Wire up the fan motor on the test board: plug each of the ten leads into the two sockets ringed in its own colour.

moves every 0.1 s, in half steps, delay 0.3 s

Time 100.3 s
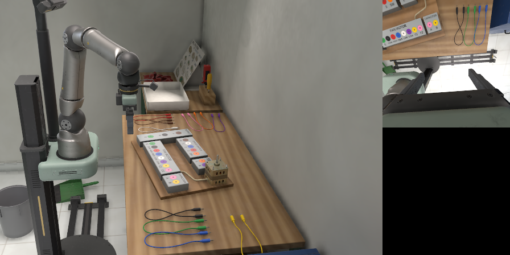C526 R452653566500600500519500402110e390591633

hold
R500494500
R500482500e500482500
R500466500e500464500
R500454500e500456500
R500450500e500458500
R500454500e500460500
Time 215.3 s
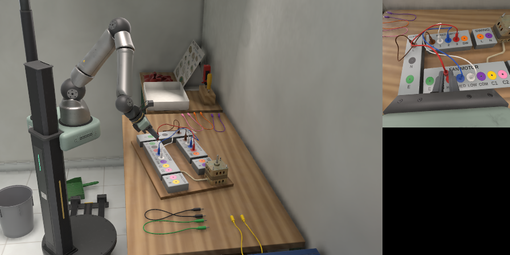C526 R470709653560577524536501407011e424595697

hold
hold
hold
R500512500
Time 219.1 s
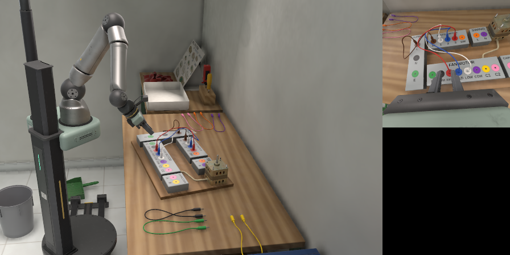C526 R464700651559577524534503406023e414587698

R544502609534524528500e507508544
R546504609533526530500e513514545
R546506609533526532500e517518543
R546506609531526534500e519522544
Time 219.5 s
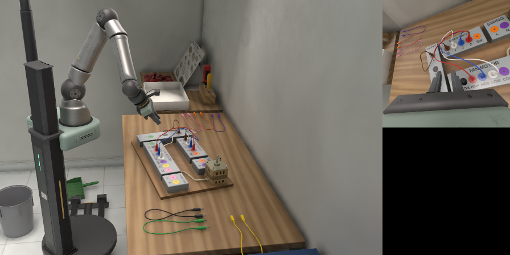C526 R472694671549580535516531406023e408585706

R546504607530526536500e523526545
R544508607528526535500e527530543
R545514605526526537503e531536542
R545522605526526539500e538542539
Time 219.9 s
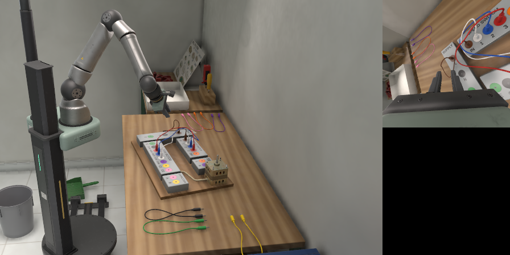C526 R482695695537581546488553416023e411589716

R543528603524526539500e540548537
R541534602522524538500e543552536
R541536602520524540500e545556532
R544538599519524542500e546562528
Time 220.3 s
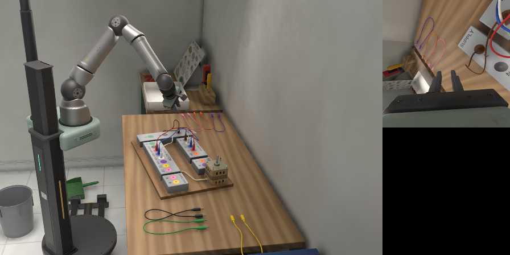C526 R492698719524579556456560433023e418597726

R544540599517524543500
R542540599515524545500
R542538599513524545500
R544538599513522545500
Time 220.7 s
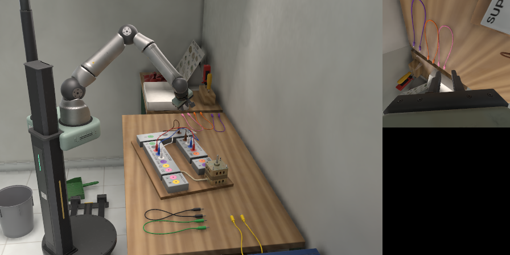C526 R502706742510576565428550453026e428610733

R543536595511520542500e543584511
R537532579508518536500e535578508
R527526566505514529500e528566501
R523516543504510521500e521550496
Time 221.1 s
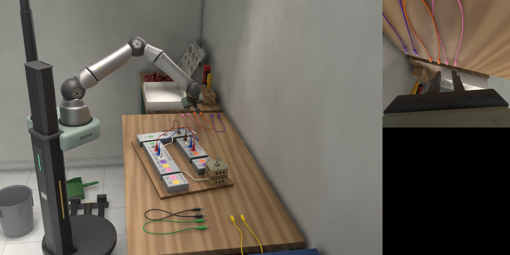C526 R511715765496570571408524470026e438626737

R516510527502508513500
R508504514501504506500
hold
hold
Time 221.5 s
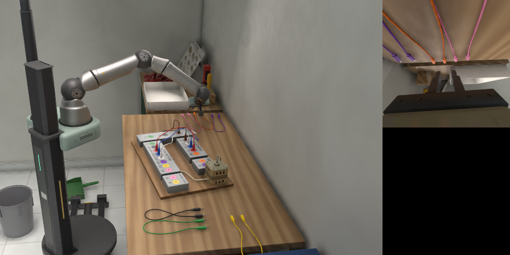C526 R517721780487565575402503481026e444641737

R500500498
hold
hold
R500500498
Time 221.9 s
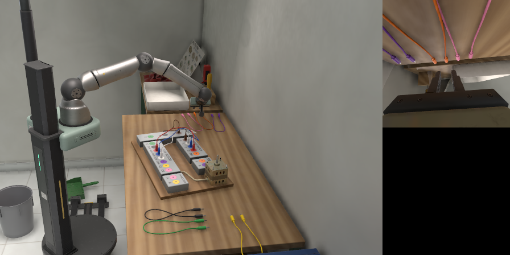C526 R518721781486564575402500482026e445643737

hold
R500500498
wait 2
R499508506
R496520513
R494536523
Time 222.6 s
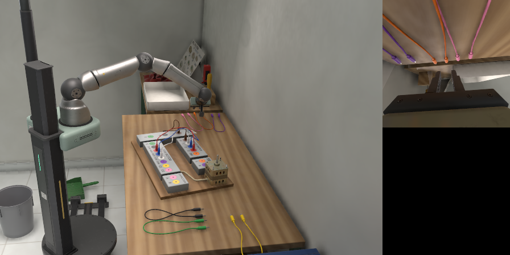C526 R518721781486564575402500482026e445643737

R493544529
R493548527
R494544523
R497530516
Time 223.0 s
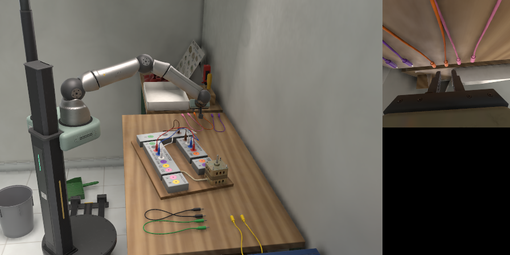C526 R517727785486564575402500482026e446646738

R499516508
hold
hold
R500506502500500500475
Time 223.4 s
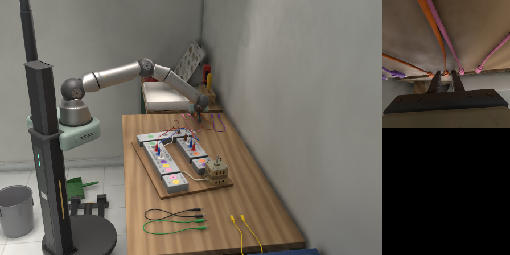C526 R516735789486564575402500482026e446652740

hold
hold
hold
hold
hold
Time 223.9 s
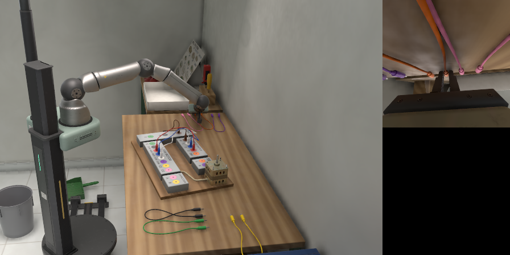C526 R516735789486564576402500482011e446652739

R500492502
R500474502
R502442502e486466508
R503414505498498498500
R507390507497496491500
R511372508498494486500
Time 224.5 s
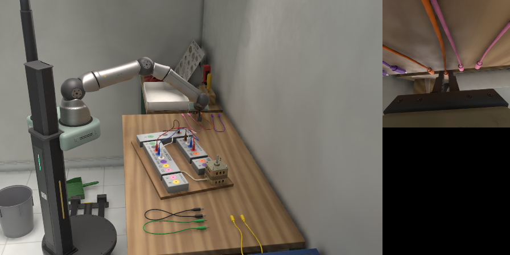C526 R516731789487564576402500482011e446650740

R510366510497492479500e467430502
R510366512495488471500e462434506
R508364512494486466500e461434503
R507362509494486466500e462438497
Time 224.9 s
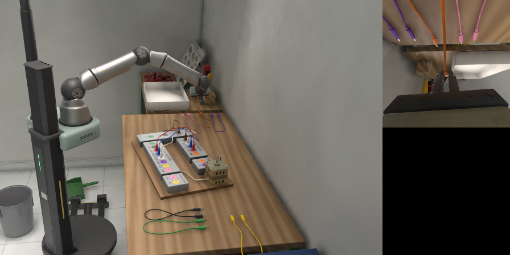C526 R518705791490566574403508479011e441636740

R505364505494484466500e465444494
R502364498492484466500e467448492
R498366487490484466500e468450486
R498370475490484466500e471454481
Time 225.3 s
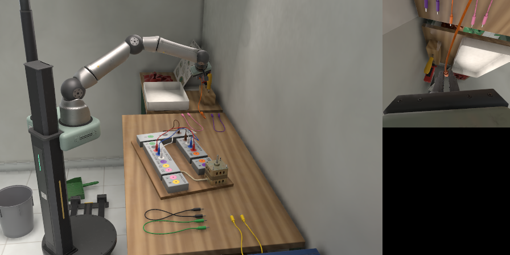C526 R520675793499571570410531468011e432622741

R503380462489482468500e482464477
R508398453487482469500
R514426442487482467500
R520452430487482467500
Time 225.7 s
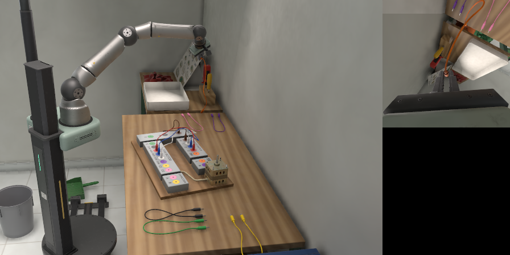C526 R520645789510575565426550454011e425611738

R532478420485482469500
R544498412483482471500
R548506401483482471500
R548508388483482471500
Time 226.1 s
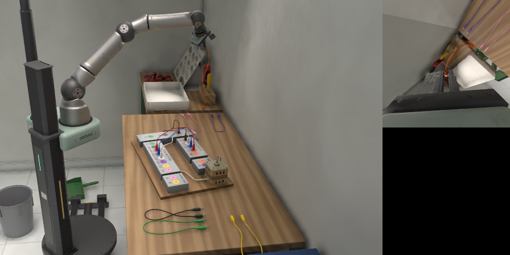C526 R523630775520578559447560440011e424605732

R547506378480482472500e522506465
R548508376478482472500
R543508382478482472500
R535506388478482474500
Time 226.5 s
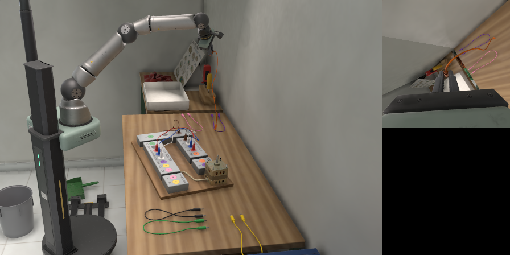C526 R532631755529579553468561427011e427604724

R531506400478480476500
R530506410476480476500
R528506418476482476500
R526510429476482476500
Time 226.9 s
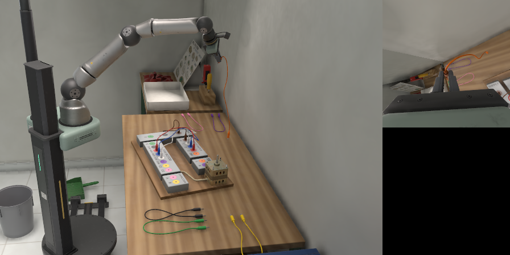C526 R543633726540580544494550414011e432605716

R525528439473482477500e504506499
R521550447473482479500e500504510
R518576456473482479500e497500518
R515598460473482479500e497502520
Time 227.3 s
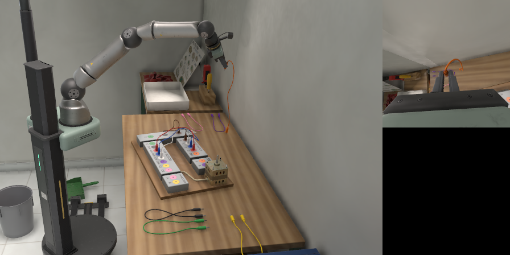C526 R549635708549580536515532407011e434606710

R505612460476486484500e497502516
R494614452482490489500e501502504
R480604438487492492500e504500490
R468596426492496497500e506500477
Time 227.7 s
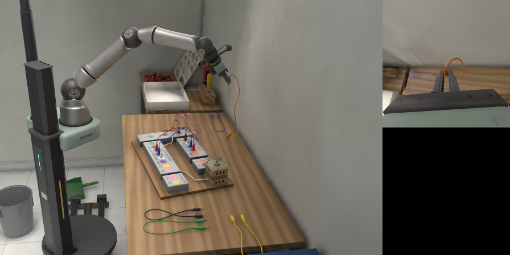C526 R553654699557578527532510406011e434607713

R460584412496498499500e508500465
R456576403e510502455
R453566397e511504449
R450558392e511506445
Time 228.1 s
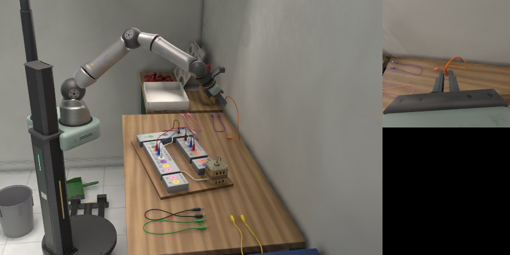C526 R548677684560577523536500407011e435607711

R446550387e512508441
R448548388e513512437
R451552394e517520438
R454560403e518528440
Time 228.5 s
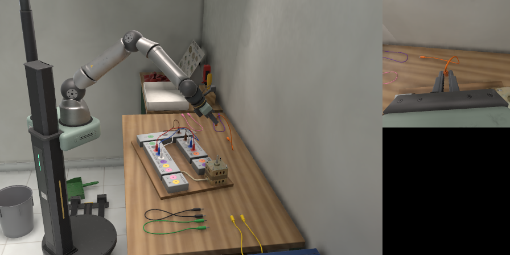C526 R537691660560577523536500407011e437608700

R463562423e517532448
R473558443e515532458
R484544465e513524472
R491528480e509516483
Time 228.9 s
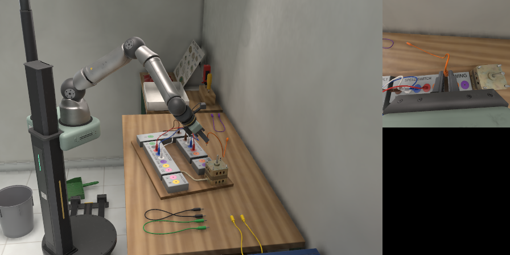C526 R526703638559577523536500407011e441612686

R497514493e505508493
Re502504498
hold
hold
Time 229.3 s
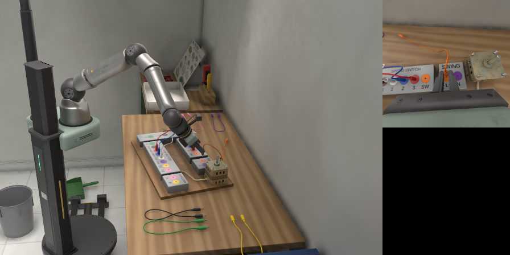C526 R523712631559577523537500407011e444618679

R500500500
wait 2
R500514502
R499526504
R499528504
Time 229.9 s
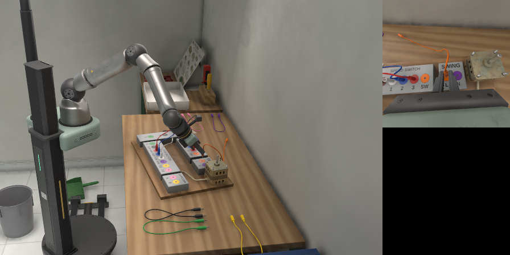C526 R523712631559577523536500407011e444618679

R500520502
R500510500
R500504500
R500504500500500500500
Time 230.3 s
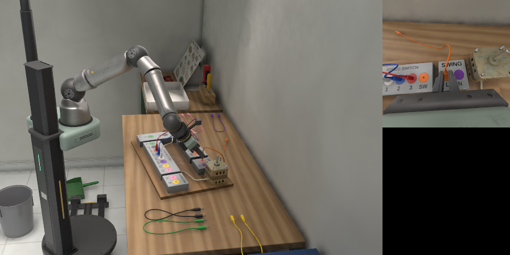C526 R523717631559577523536500407011e445620678

hold
R500504500
R500512500
R500522500
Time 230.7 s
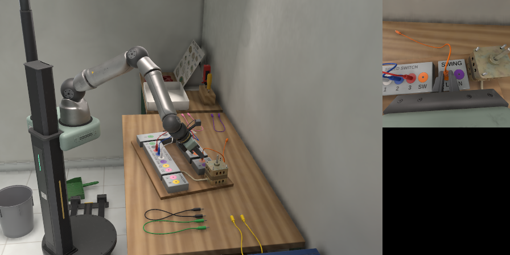C526 R523718631560577523536500407011e445621678

R500526500
R500528500
R500524500
R500520500
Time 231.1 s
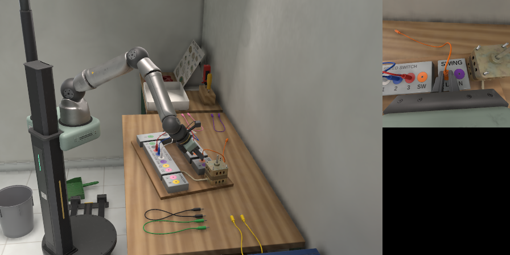C526 R523719631560576523537500407011e445621677

R500510500
R500500500
R500498500
hold
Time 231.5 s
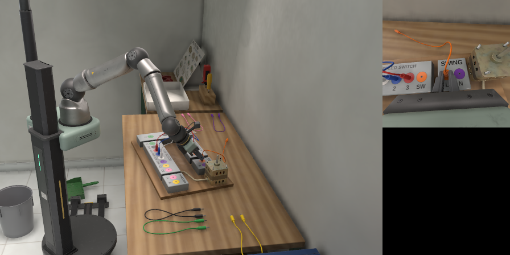C526 R523720631561576524537500407011e446622677

hold
R500498500500500500512
R500500500
hold
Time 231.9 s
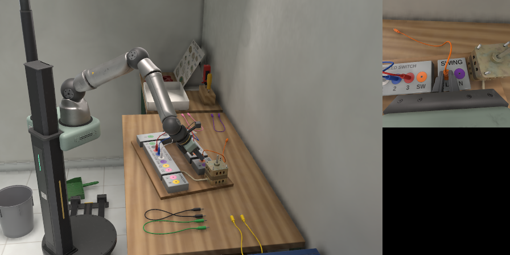C526 R523720631560577523536500407011e446622677

R498500500
R492490497
R487476494
R481456493
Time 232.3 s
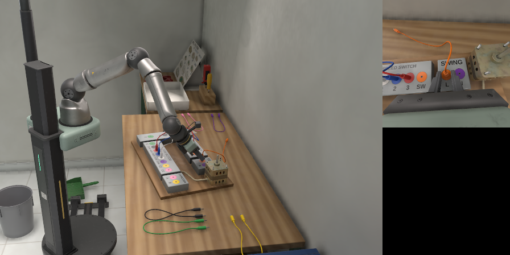C526 R523720631560577523536500407023e446622677

R477440494e478464510
R478424496504502501500e473458516
R486418502508506503500
R498428514515512507500
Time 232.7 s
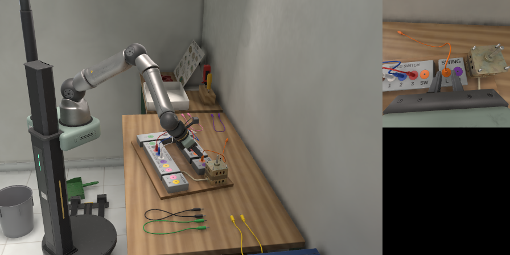C526 R520713630560577523536500407023e443618678

R511446530523520510500
R525468545532530514500
R531488556540536517503
R536500563545540520500
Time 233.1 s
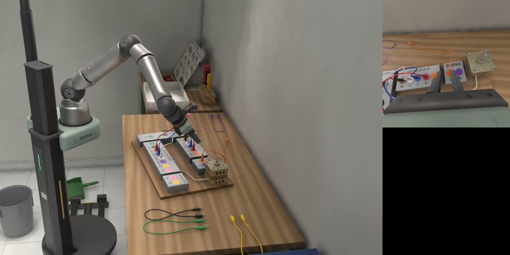C526 R518696632559577526529509405023e437609681

R537504565547542522500
R539504566547542524500e518518523
R539506568546542526500e518520523
R537508567544542528500e517520519
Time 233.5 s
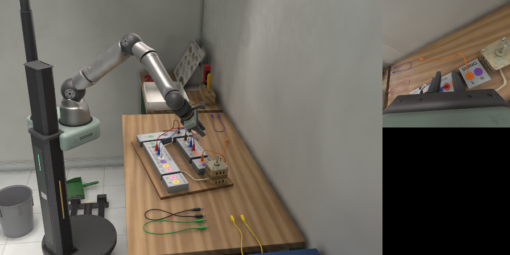C526 R524694643557576532503537407026e437608685

R534512563544542528500e516522515
R534520563546542530500e518526513
R534528561545542532500
R533534556543542534500
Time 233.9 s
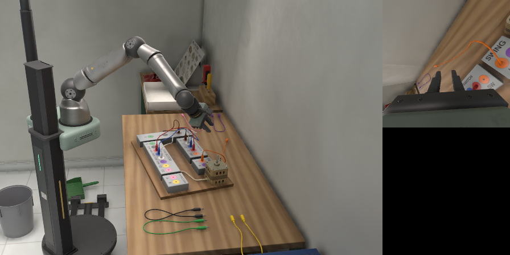C526 R533695659553574541461564434026e441612690

R531538554541540533503
R531540554541540533500
R529542556541540535500
R529542554540540537500
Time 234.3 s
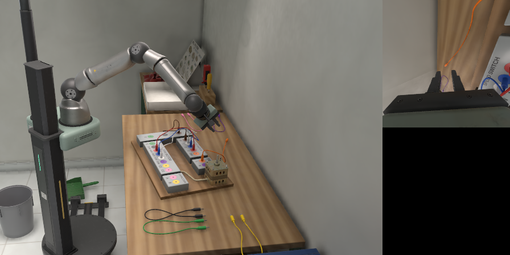C526 R540702673549572549429566474026e446619692

R531540554540538539500
R531540554538538541500e523554506
R528538551536536539500e521554508
R525534545531530534500
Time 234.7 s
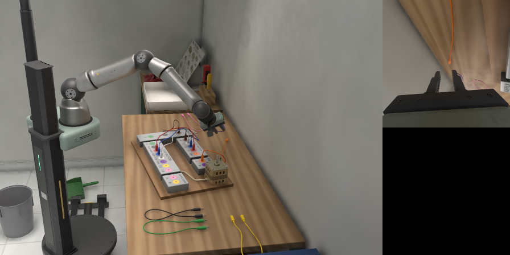C526 R547711685545569557412545516029e451629693

R520526536525524529500
R514518525519518521500
R507512515510512512500
R503506507505506505500
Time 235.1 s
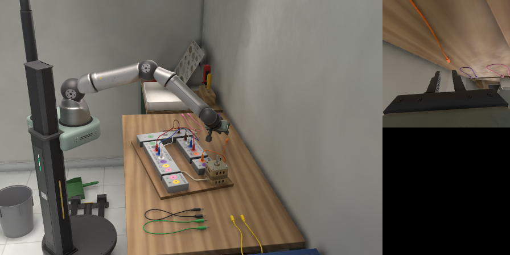C526 R553718695541566563411515543029e455640694

hold
hold
hold
R503508505
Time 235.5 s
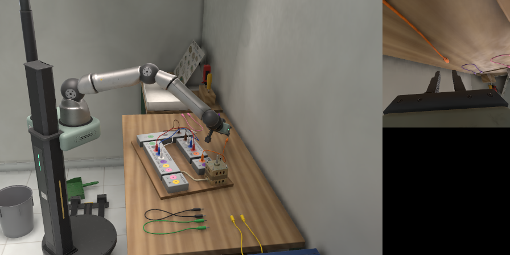C526 R555721699540564565415500553029e457644693

R508520512
R513534520
R514546527
R514548525
R513544520
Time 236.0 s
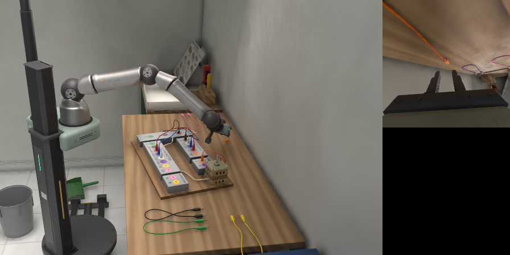C526 R555723700540564565415500553029e457646693

R508530512
R503516507
R502508502
hold
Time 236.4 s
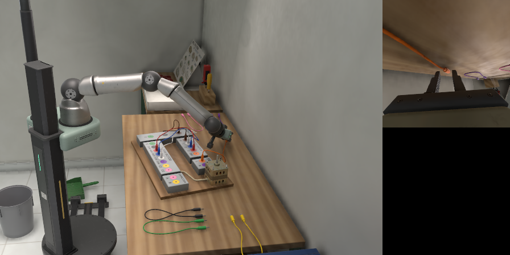C526 R559733705540564565415500552029e459655694

hold
R502508502498500502472
hold
hold
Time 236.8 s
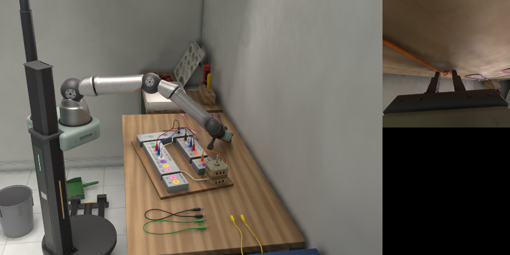C526 R559735706541564565415500553029e459656694

R500508502500500500500
hold
hold
R500496502
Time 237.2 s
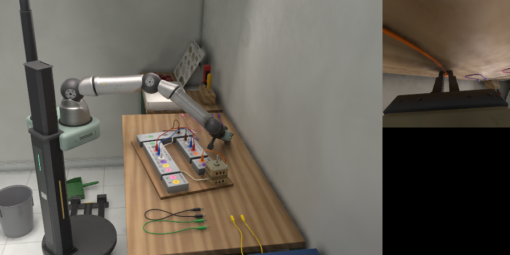C526 R559735706540564565415500552011e459656694

R500482502498498500500
R497460495495494495500
R492448488490490488500
R487438482483484479500e487440518
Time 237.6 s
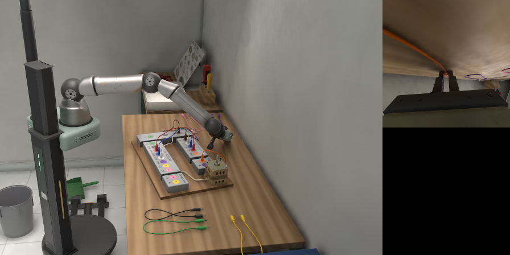C526 R559734706540564565415500552011e459656694

R482436475476478474500
R477440468469470466500
R474448463464464461500
R472450461462462461500
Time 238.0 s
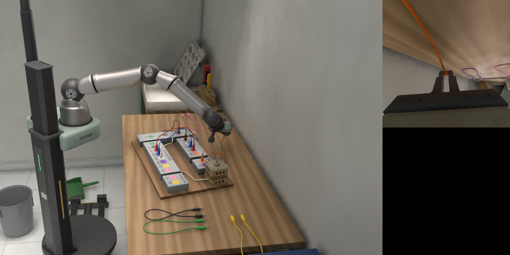C526 R557722703542566562411516543011e457646696

R472450461462462461500
R473450459460460463500e474448510
R472452461457460464500e474452512
R472452461457460464500e472452507
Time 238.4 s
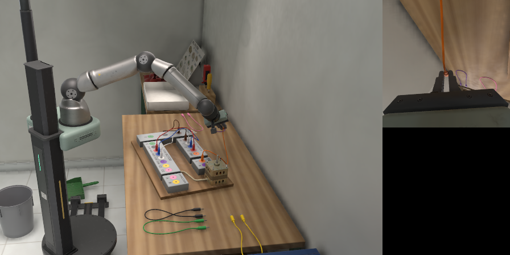C526 R552712696545569557412546515011e452632698

R471450458457460466500e471452503
R471452458457458468500e471456503
R470456460457458468500
R471468458456458470500
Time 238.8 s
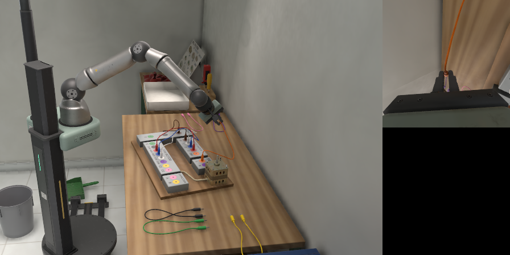C526 R545699686550572548434568467011e446620700

R468478452454458472500
R466492450454456474500
R462502449454456474500
R460512447453458476500
